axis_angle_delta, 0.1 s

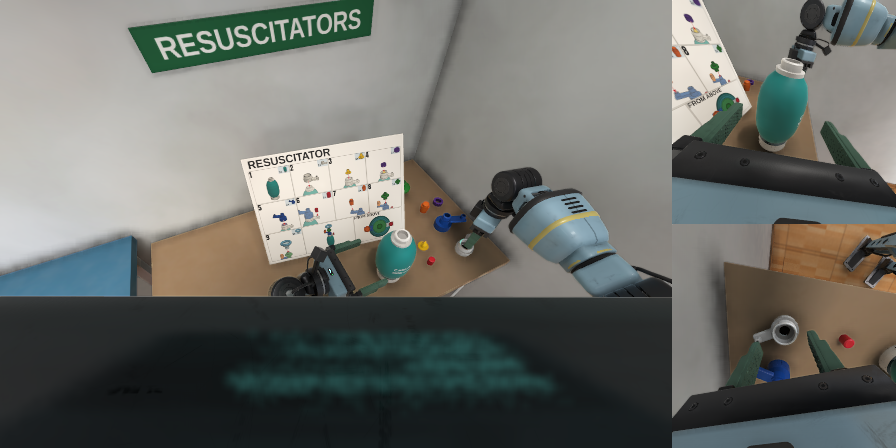R 490 -400 79, -1 0 -100, -73 69 0, 63. L 374 -78 140, 45 -88 -17, -89 -46 0, 110. Base. Camera 82 0 694, 59 0 -81, 0 -100 0

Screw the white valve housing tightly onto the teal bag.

right position: 0.2 0.2 -1.7; rotation: -0.11 0.09 0.99 0.2
left position: 0.0 0.0 0.0
base: 0.0 0.0 0.0
